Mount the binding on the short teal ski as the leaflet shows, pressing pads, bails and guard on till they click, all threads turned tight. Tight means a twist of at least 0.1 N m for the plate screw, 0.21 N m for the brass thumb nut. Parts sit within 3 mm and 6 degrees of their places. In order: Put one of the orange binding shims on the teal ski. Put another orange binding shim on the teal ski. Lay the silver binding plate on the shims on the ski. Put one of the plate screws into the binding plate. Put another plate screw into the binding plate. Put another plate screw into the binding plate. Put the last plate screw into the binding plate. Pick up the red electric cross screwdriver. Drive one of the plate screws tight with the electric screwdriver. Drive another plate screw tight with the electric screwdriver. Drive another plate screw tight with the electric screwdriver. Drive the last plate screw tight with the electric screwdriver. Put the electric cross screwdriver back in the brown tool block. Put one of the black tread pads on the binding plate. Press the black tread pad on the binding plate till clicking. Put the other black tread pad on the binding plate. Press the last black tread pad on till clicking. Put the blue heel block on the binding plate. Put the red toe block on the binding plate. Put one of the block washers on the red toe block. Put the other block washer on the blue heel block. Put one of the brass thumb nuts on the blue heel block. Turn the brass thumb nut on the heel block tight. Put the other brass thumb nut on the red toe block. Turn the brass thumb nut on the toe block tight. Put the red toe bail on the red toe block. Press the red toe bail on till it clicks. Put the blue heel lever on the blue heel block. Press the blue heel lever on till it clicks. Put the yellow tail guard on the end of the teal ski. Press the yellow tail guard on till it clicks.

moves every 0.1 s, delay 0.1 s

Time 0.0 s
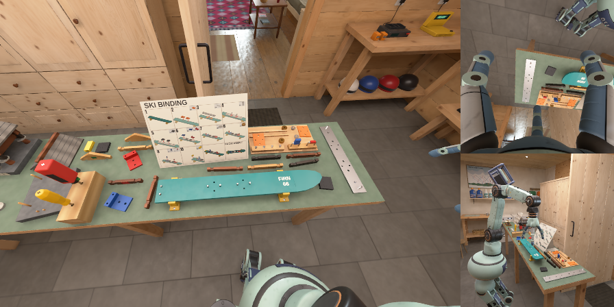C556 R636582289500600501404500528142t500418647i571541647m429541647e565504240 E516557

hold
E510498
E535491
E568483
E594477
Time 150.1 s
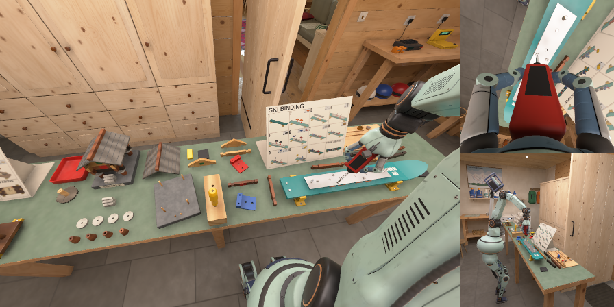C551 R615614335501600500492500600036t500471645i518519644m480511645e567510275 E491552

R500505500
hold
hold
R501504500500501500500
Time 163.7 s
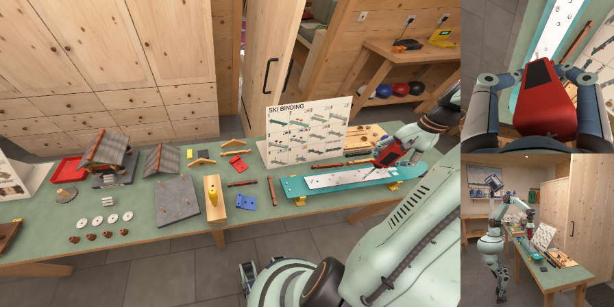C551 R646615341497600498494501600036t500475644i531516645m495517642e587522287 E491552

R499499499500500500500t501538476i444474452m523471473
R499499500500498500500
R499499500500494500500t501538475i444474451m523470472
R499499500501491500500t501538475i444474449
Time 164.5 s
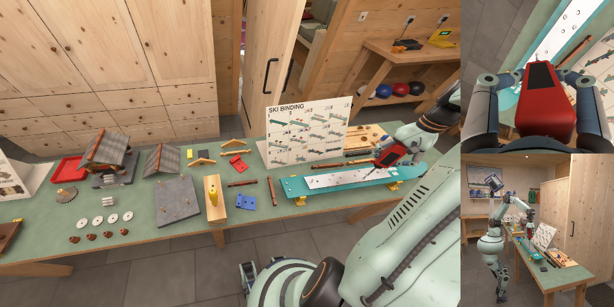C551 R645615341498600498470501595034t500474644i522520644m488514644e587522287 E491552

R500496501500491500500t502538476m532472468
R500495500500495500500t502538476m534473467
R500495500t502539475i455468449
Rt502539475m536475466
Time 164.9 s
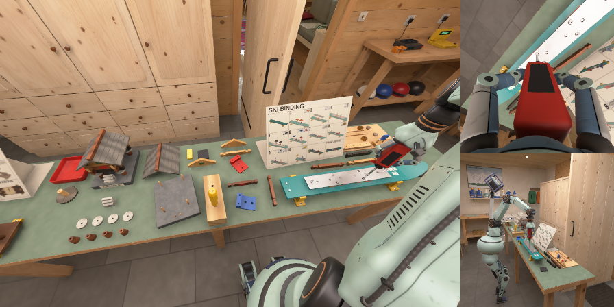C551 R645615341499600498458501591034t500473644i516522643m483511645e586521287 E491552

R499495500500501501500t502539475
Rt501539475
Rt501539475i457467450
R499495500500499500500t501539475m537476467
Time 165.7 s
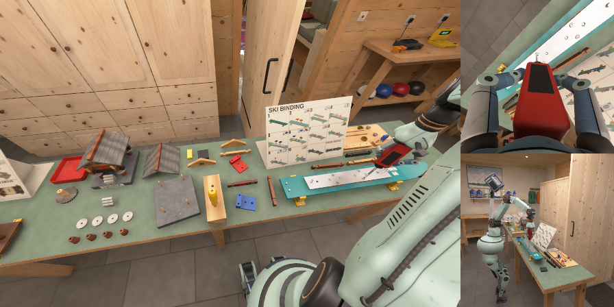C551 R645614341498600497451501587034t500473645i513522643m481509645e586521287 E491552

hold
Ri471463464m547482455
hold
hold
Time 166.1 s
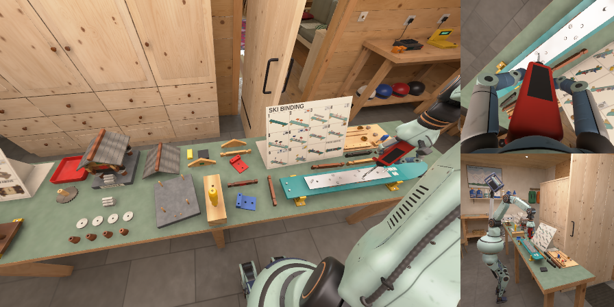C551 R645613341498600497449501586034t500473645i508523642m478506645e586521287 E491552

hold
R500498499i470462463m546482457
R500497500
R499496503500505499500
R498495507501511499500
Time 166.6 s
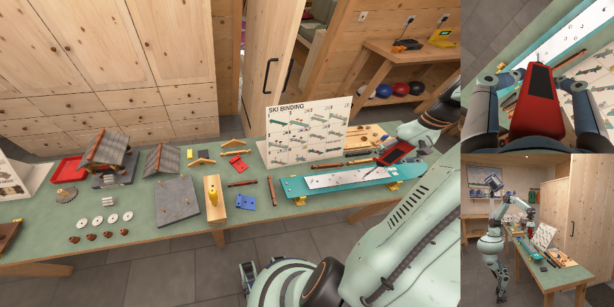C551 R645612341498600497449501586033t500473645i508523642m479506645e586521287 E491552

R498496511501517500500
R498497514501522500500i470461462m546483457
R499499513500520500500
R499499509500514500500
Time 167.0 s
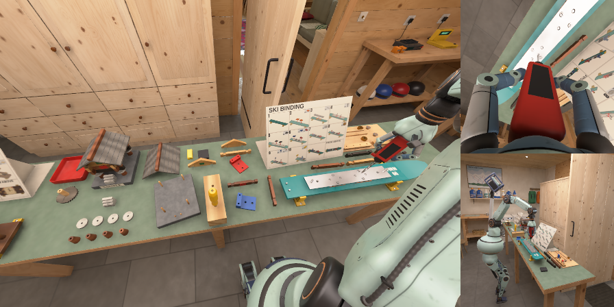C551 R644611346498600499471500596033t500473645i509523642m479506645e586522288 E491552

R499498505501509500500
R499499503501505500500
hold
R500499501500501500500
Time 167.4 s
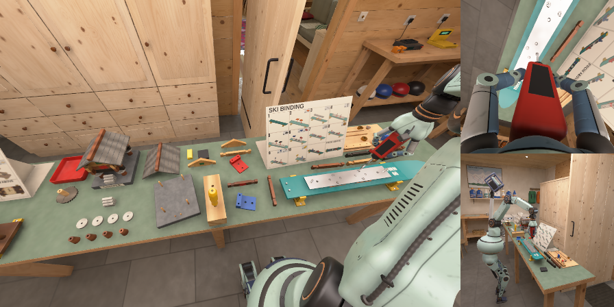C551 R644611349498600500486500599033t500473645i509522643m479507645e587523289 E491552

Ri470461460m546483457
hold
hold
R499500499500500499500
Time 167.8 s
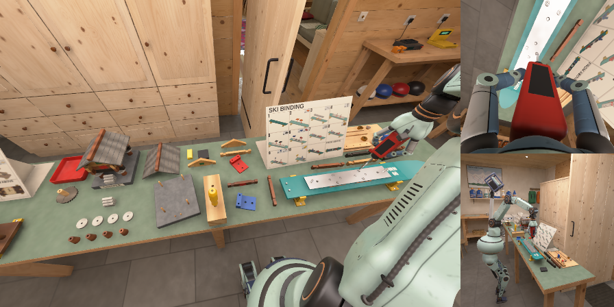C551 R644611349498600500487500599033t500473645i510522643m480507644e587523290 E491552

R498502499500500496500
R498502500500500496500i469460460m545483458
R499502500500500497500
R500502500
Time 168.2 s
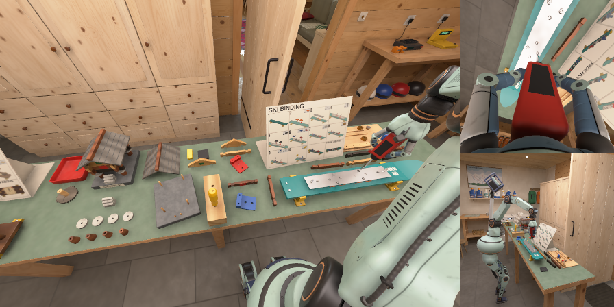C551 R644612349502600500487501599033t500473645i511522643m480507644e585522289 E491552

R499502500
R499501500
R500499500t499541473i468461458m545484459
hold
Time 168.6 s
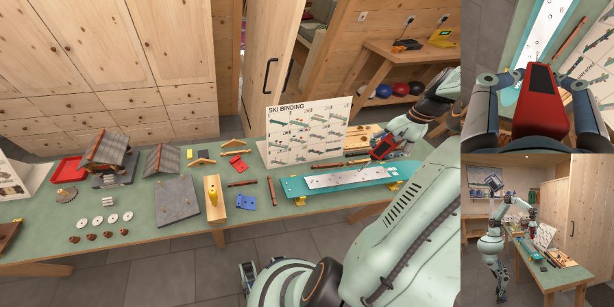C551 R643613349503600500487501599033t500472645i511522643m481507644e585522289 E491552

hold
hold
hold
hold
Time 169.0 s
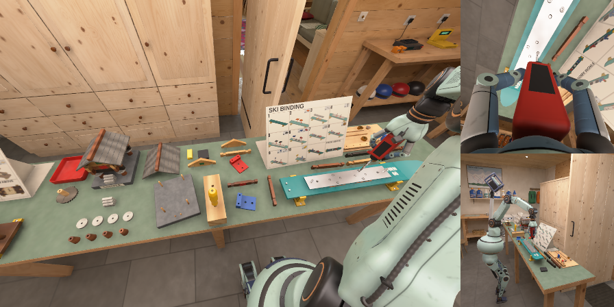C551 R644613349503600500487501599033t500473645i512522643m481508644e585522289 E491552

R500498500m544483460
R500497500500500501500
R501497500500500502500
R501498500499500503500
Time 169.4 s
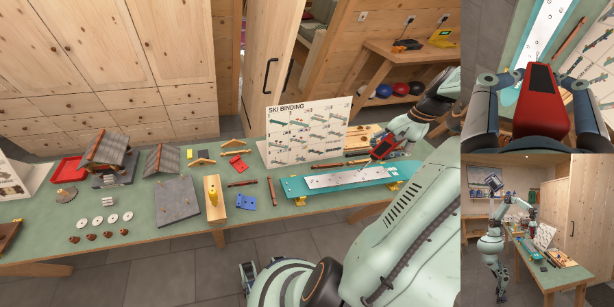C551 R644612349502600500487501599033t500473645i512522643m481508644e585522289 E491552

R501498500
R500498500500500501500
hold
R500499500
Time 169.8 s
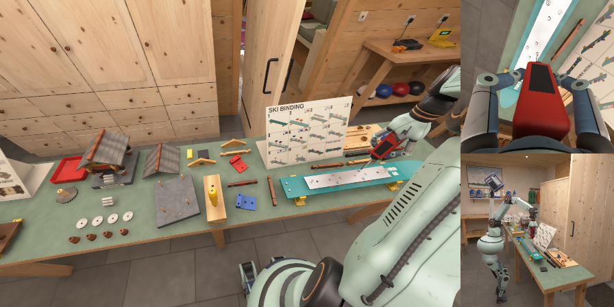C551 R644612349499600499487501599033t500473645i512522643m481508644e586523290 E491552

hold
R500501500i466461457m544483461
R500502500
R500502500
R500502500
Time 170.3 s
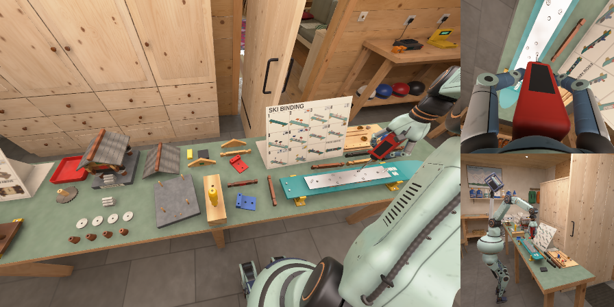C551 R644612349499600499487501599033t500473645i512522643m481508644e586523290 E491552

R500502499
R500502500
R500499500
hold
hold
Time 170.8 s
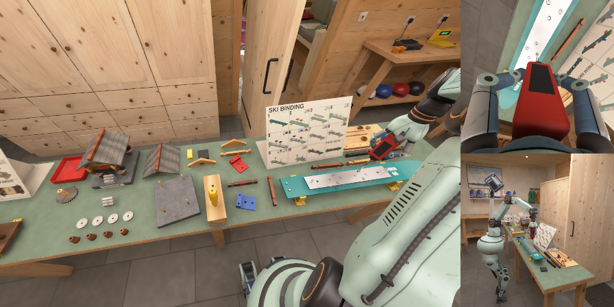C551 R644613349499600499487501599033t500473645i512522643m481508644e587524290 E491552

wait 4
R500502500
R500504500i466461456m544483462
R500506499500501500500
hold
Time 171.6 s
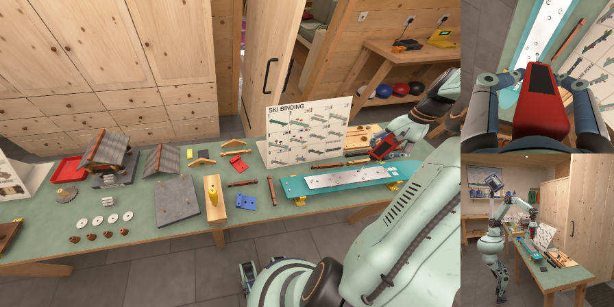C551 R644613349499600499487501599033t500473645i512522643m481508644e587524290 E491552

R500506500
hold
R500505500500501500500
hold
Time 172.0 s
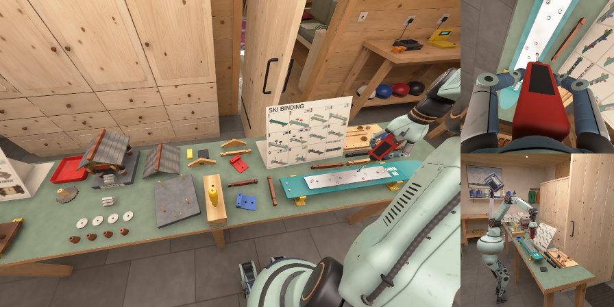C551 R644613349499600500487500599033t500473645i512522643m481508644e587524290 E491552

R500506500
hold
hold
R500505500500501500500
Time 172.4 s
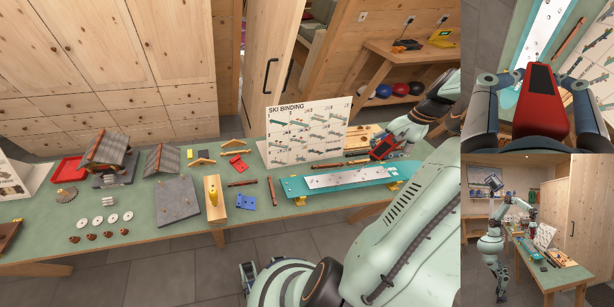C551 R644614349500600500488500599033t500473645i512522643m481508644e587524290 E491552

Ri466461455m544484463
R500506500
R500506500500501501500
R500505500
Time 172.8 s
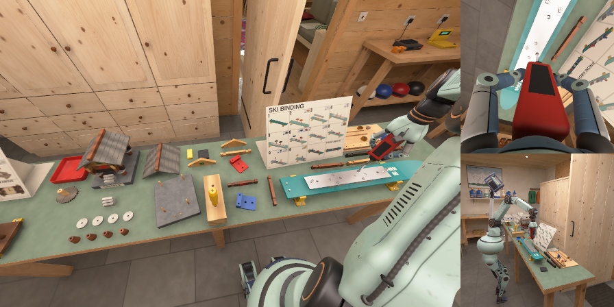C551 R644614349500600500489500599033t500473645i512522643m481508644e587524290 E491552

hold
R500506500
R500505500500501500500
R500505500
